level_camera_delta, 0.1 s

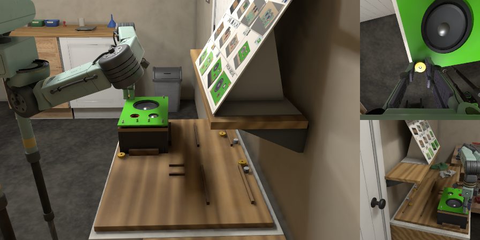R -202 436 1146, 0 100 0, -17 0 -99, 23. Base. Camera 590, 0 44 90, 100 0 0

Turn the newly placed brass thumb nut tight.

R500500499500501500510 B500500500
